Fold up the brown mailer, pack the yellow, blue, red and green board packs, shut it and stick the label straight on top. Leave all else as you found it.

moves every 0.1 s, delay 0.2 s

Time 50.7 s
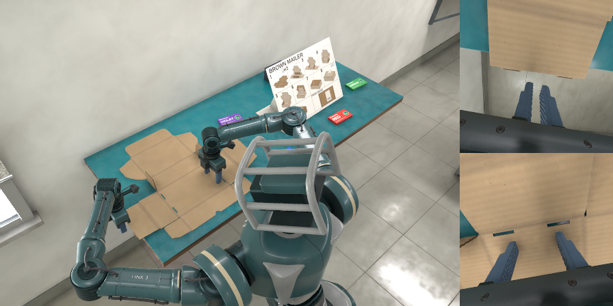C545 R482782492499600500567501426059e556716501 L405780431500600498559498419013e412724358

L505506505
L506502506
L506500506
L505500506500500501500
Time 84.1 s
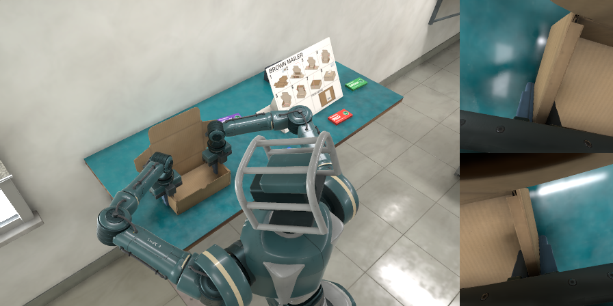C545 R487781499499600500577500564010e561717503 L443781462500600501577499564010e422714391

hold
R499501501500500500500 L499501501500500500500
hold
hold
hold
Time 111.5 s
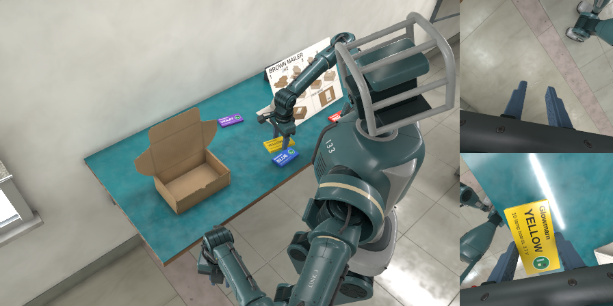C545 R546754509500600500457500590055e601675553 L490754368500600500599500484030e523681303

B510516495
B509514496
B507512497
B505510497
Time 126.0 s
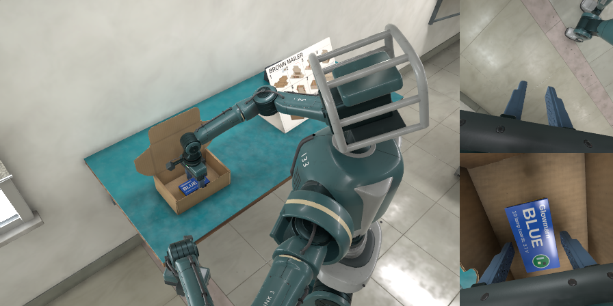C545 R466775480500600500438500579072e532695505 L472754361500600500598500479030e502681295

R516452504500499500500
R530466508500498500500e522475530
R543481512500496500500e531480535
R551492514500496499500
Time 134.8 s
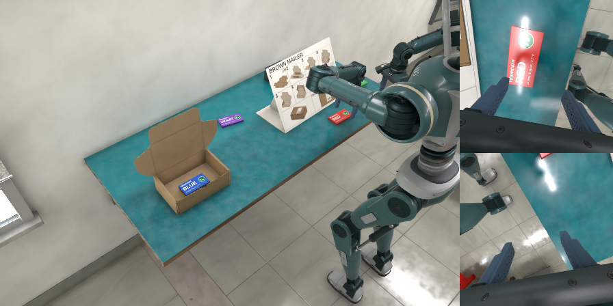C545 R677754590500600500462500592072e748679604 L629766576500600500557500418083e579689525

hold
hold
L501508513500499500500
L502516525500498500500
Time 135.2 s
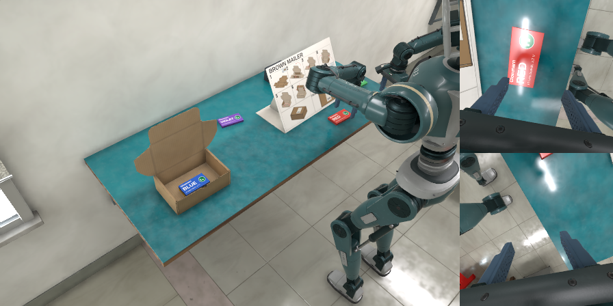C545 R677754590500600500462500592072e748679604 L628766576500600500556500417083e579689524

L503525524500498500500
L502529516500498500500
L501528507
L500523502
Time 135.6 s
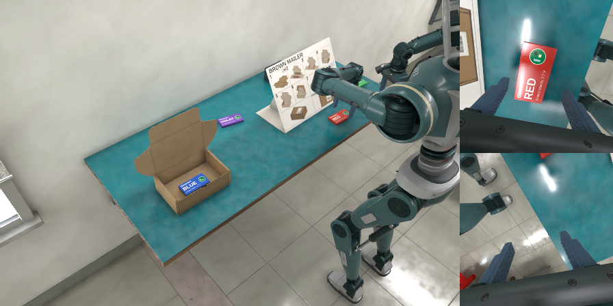C545 R677754590500600500462500592072e748679604 L629775584500600500559500419083e586696528

L500513500
L500505500
hold
L500500500500500500467
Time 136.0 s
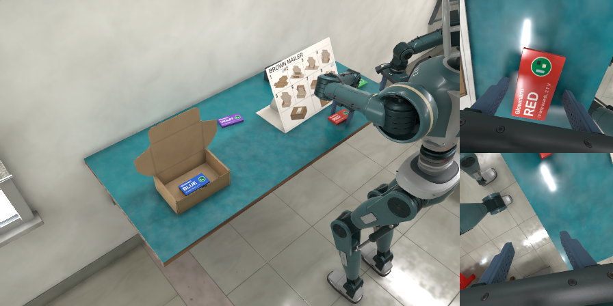C545 R677754590500600500462500592072e748679604 L629782585500600500559500419083e588699528

hold
hold
hold
hold
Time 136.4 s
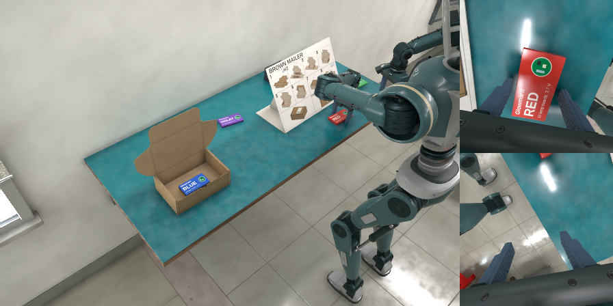C545 R677754590500600500462500592072e748679604 L629782585500600500559500419066e588700528

hold
hold
L500500500500500500492
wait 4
L500478500e494484501
L499456500
L498444498
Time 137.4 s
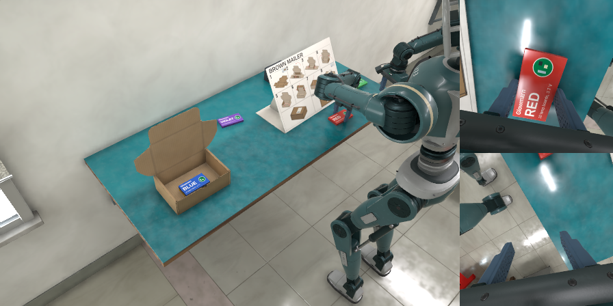C545 R677754590500600500462500592072e748679604 L629781585500600500559500419055e588698529

L495448492
L486458481500498500500
L476471469499496500500e466477475
L470485460499496500500e464483470
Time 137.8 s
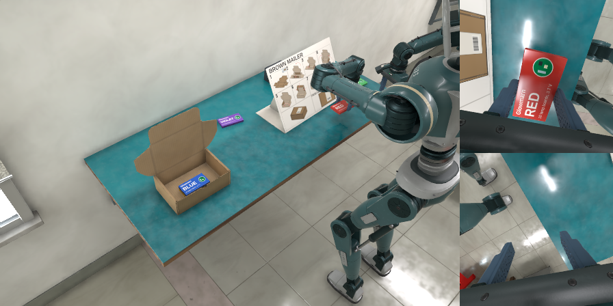C545 R677754590500600500462500592072e748679604 L628759583500600501559500419055e579686525

L468495456499496500500
L468501454499495500500
L467499455500495500500
L467501454499496500500
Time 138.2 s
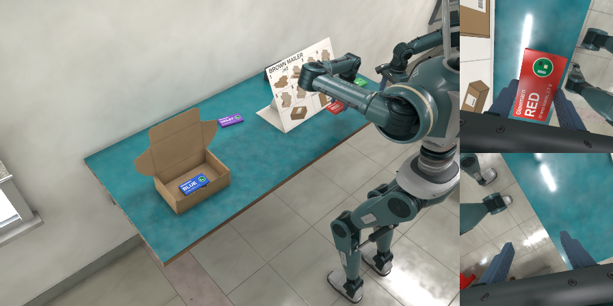C545 R677754590500600500462500592072e749680604 L616754566500600501564500423055e564681511

L468501455499496500500e474494453
L468501455499495500500e478494450
L468500455500495500500e482495447
L468500455499496500500
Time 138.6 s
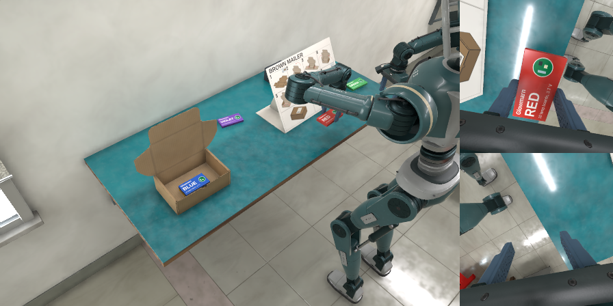C545 R677754590500600500462500592072e748679604 L602754548500600500569500427055e553679491

L468500456499496500500
L468500455499496500500
L468500455500495500500
L468500455500495500500
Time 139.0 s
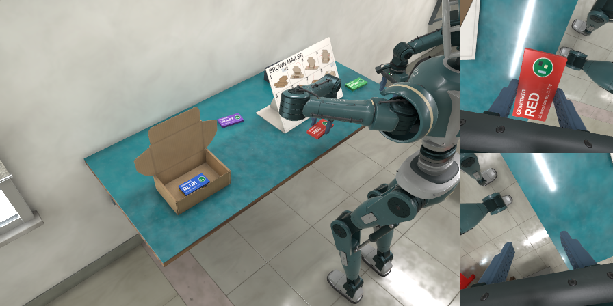C545 R677754590500600500462500592072e748679604 L588754529500600500573500432055e548678466

L468500455499496500500
L468500456499496500500
L468500456500496500500
L468500456500497500500
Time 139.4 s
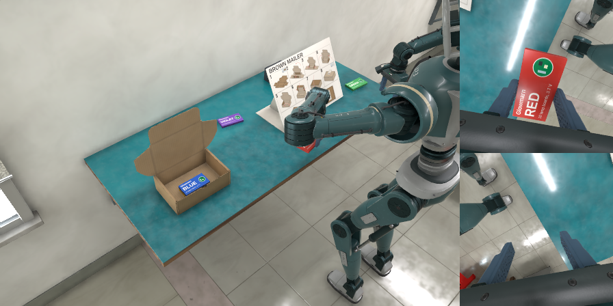C545 R677754590500600500462500592072e748679604 L575754510500600500577500437055e552679439

L471500459
L481500474
L493500490
hold
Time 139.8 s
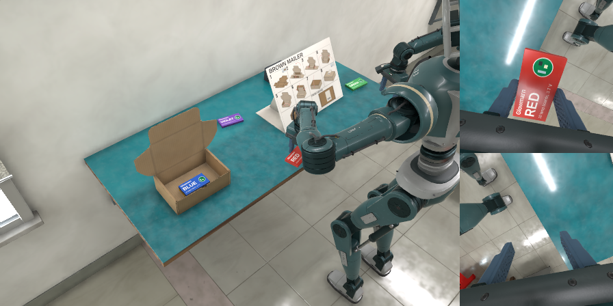C545 R677754590500600500462500592072e748679604 L562754493500600501580500439055e562680419

hold
L500500500
hold
B499502500
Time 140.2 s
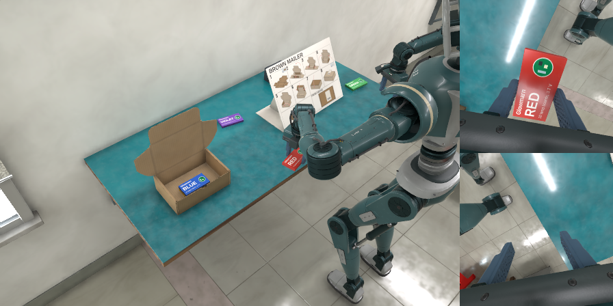C545 R677754590500600500462500592072e748679604 L561754492500600500580500439055e562680419

B496508500
B494513499
B494514499
hold
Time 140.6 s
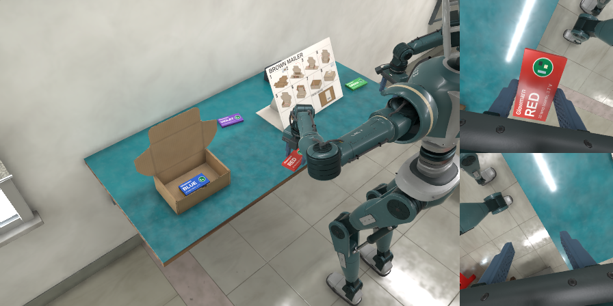C545 R676754587500600500462500592072e747679601 L560754489500600500580500439055e560680416

hold
hold
hold
hold
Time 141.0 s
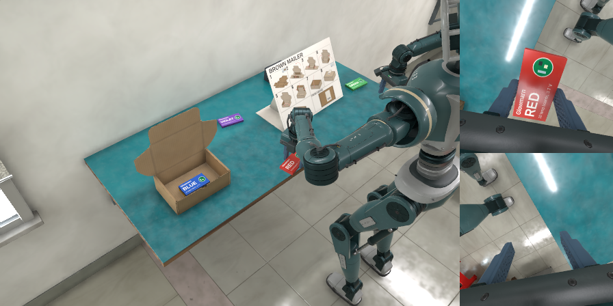C545 R675754586500600500462500592072e746679599 L559754488500600500579500439055e559680415

hold
hold
R499505523500498500510
R497510546500496500500
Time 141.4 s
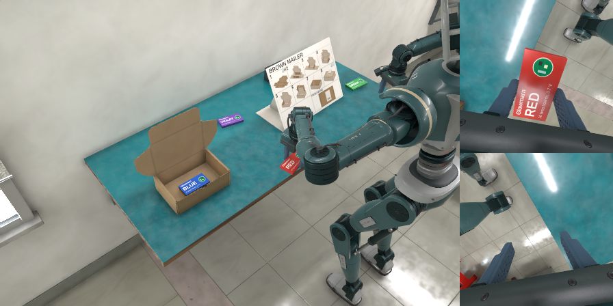C545 R675754586500600500462500592072e746679599 L559754488500600500579500439055e559680415

R496513558500495500500
R496513557500494500500
R496512556500494500500
R496512557500494500500e482501507
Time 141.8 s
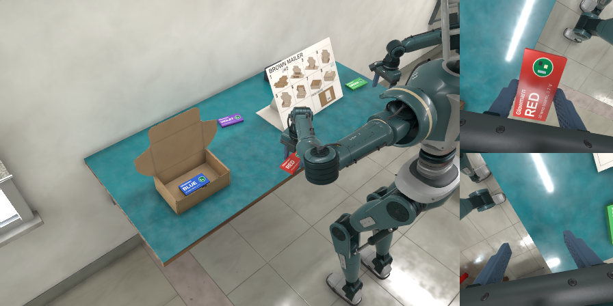C545 R673758607500600500456500590082e745680600 L559754488500600500579500439055e559680415

R496512557500495500500
R496512558501495500500
R496512556501496500500
R496511553500497500500
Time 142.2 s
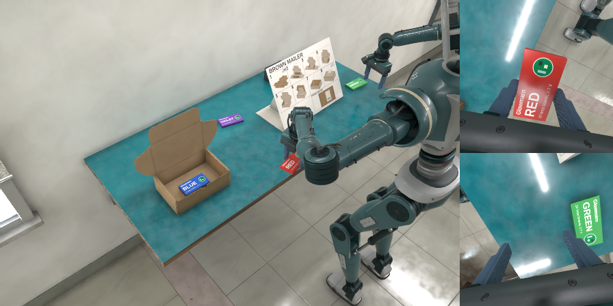C545 R672763628500600499450501586082e739681602 L559754488500600500579500439055e559680415

R497507534
R499503513501499500500
hold
hold
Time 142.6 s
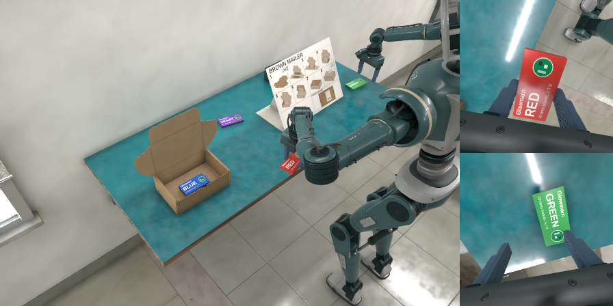C545 R671766645500600499446501584082e728685605 L559754488500600500579500439055e559680415

R490508509
R482517517500499500500
R482526516500498500500
R489530511500498500500
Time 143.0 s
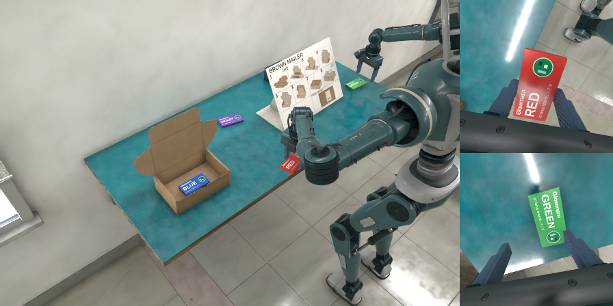C545 R667769649500600500446500584082e722688605 L559754487500600500579500439055e559680415

R495528505e481515498
R499523502e488510498
R500513500
hold
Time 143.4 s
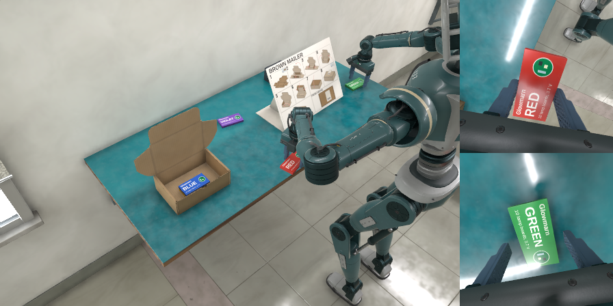C545 R664781652500600500444500583082e713694604 L559754488500600500579500439055e559681415

hold
R501499501500500500467
hold
hold
hold
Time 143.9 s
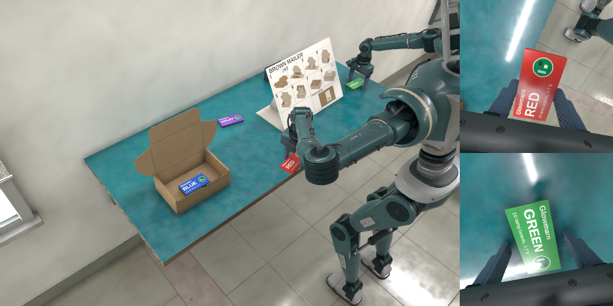C545 R664782652500600500444500583078e713695604 L559754488500600500579500439055e559680415

hold
hold
hold
R500500500500500500492
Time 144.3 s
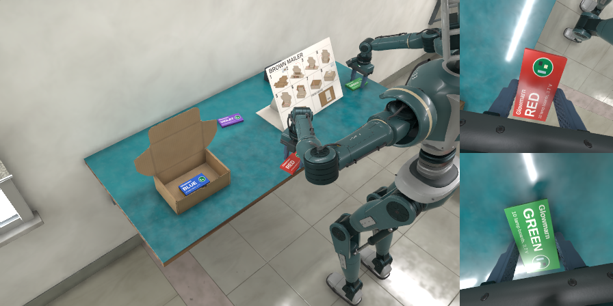C545 R664782652500600500444500583055e713695604 L559754488500600500579500439055e559680415

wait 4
R500479500
R500457500
R500445498
R501449492
R503458480500502500500e525475500
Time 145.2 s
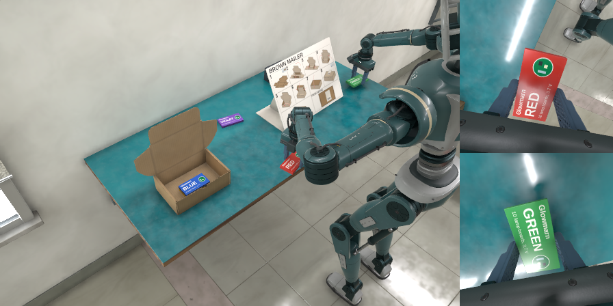C545 R664770652500600500444500583055e718688605 L559754488500600500579500439055e559680415

R505468466500503500500e531477497
R508483455500504500500e532486496
R509493450499505500500e529493493
R509500447499506499500e526496493
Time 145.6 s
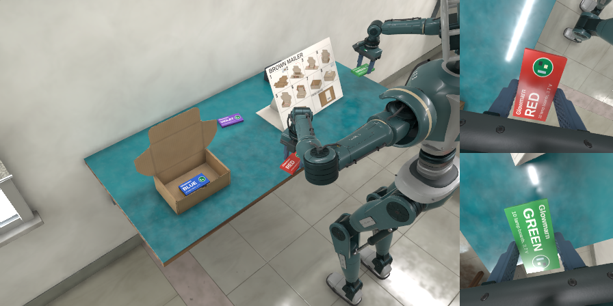C545 R666755644500600501446499584055e727680605 L559754488500600500579500439055e559681415

R509500447499506500500e524498493
R509500447499505500500e521499493
R509501447499505500500e516501494
R508501447500506500500e512502495
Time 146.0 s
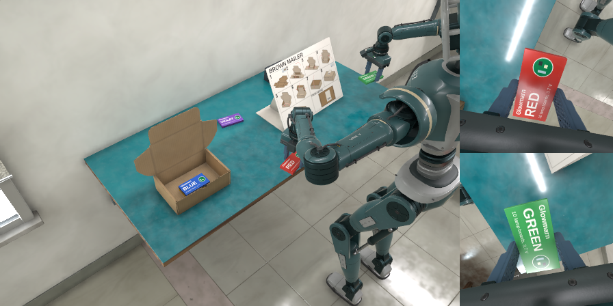C545 R670753620500600501454499589055e741678601 L559754488500600500579500439055e559680415

R508500447500505500500e511502495
R509500448499504500500e509501496
R509500452499503500500e505502498
R505500469e501501499
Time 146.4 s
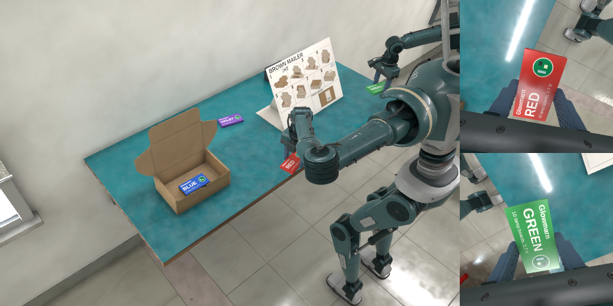C545 R673754597500600501460499592055e746678599 L559754487500600500579500439055e559681415

R502500488
hold
hold
hold
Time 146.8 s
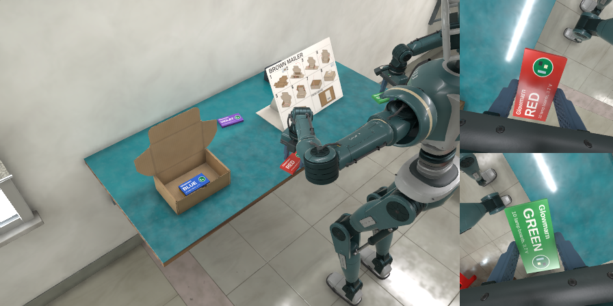C545 R675754587500600500462500592055e746678599 L559754488500600500579500439055e559680415

hold
hold
B500502500
B500504500
B500506500
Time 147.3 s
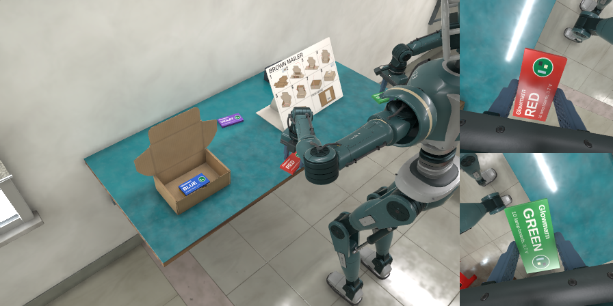C545 R675754587500600500462500592055e746678599 L559754487500600500579500439055e559680415

B500508500
B500511500
B500513500
B499515501
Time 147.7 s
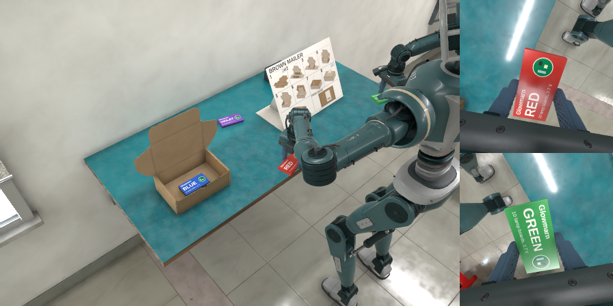C545 R673754585500600500462500592055e745678598 L557754486500600500579500439055e557680413

B499517501
B499519500
B500521500
B500523501
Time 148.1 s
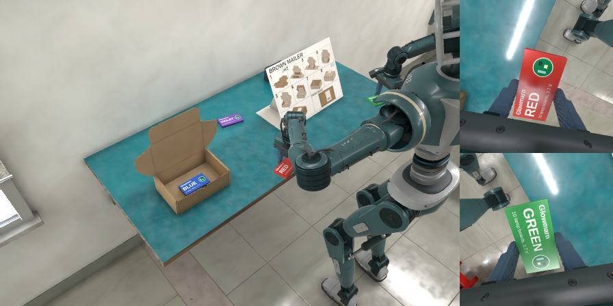C545 R667754580500600500462500592055e738678593 L551754481500600500580500439055e551680408

B500525501
B499526500
B499528500
B499529501
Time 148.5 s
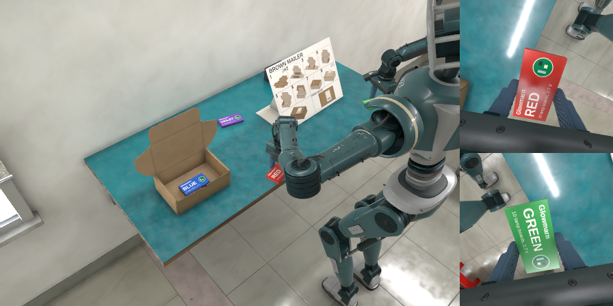C545 R659754574500600500462500592055e730678586 L543754474500600500580500439055e543680402

B500531501
B500533501
B499534500
B499535501
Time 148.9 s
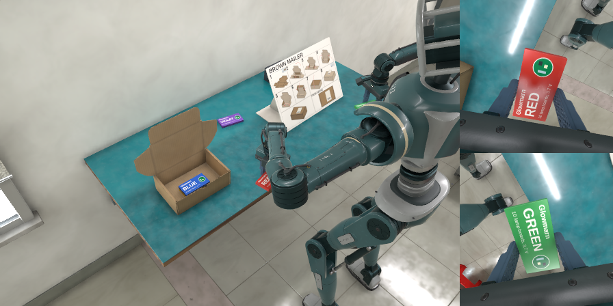C545 R648754566500600500461500592055e720678579 L533754466500600500580500440055e533680393

B499536501
B499538501
B499539500
B499540501
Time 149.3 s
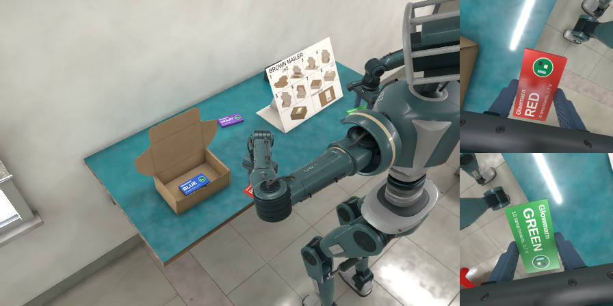C545 R636754557500600500461500592055e708678569 L521754456500600500580500440055e522680384

B499540501
B499540501
B499541501
B499542501
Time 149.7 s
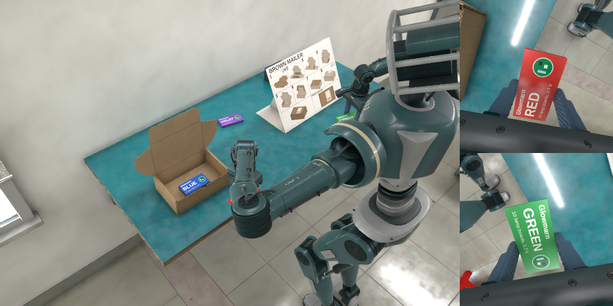C545 R623754546500600500461500592055e694678559 L508754445500600500580500440055e509680373

B499542501
B499542501
B499543501
B500543500
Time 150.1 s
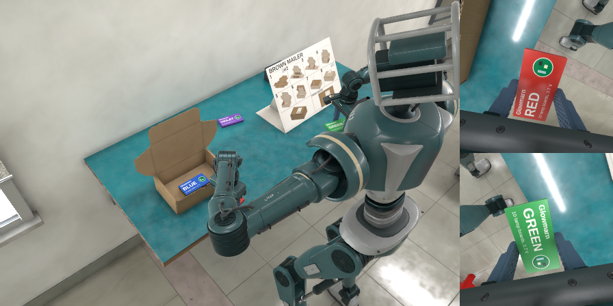C545 R609754535500600500461500592055e680678548 L494754434500600500580500440055e496680361

B500542500
B499542501
B499541501
B499541501
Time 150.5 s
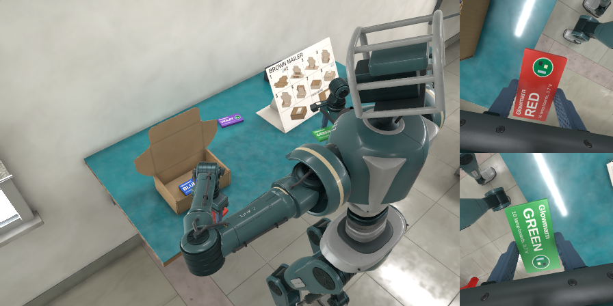C545 R595754524500600500461500592055e666678537 L480754423500600500580500440055e482680350

B499540501
B499540501
B499539501
B499539501
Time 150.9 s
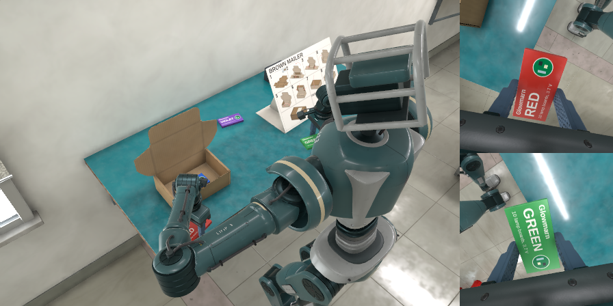C545 R582754513500600500460500592055e653678526 L467754412500600500580500441055e469680339

B499537501
B499536500
B499535500
B499534501
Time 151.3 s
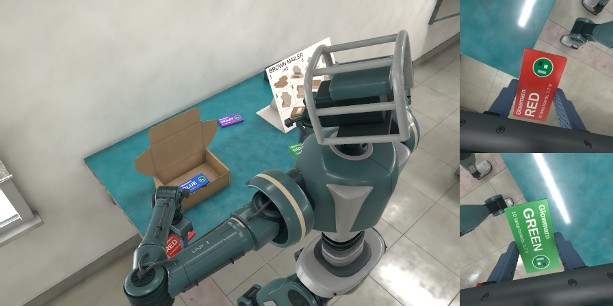C545 R570754503500600500460500592055e641678516 L455754401500600500581500441055e457680329

B500532501
B500530501
B500529500
B499527501
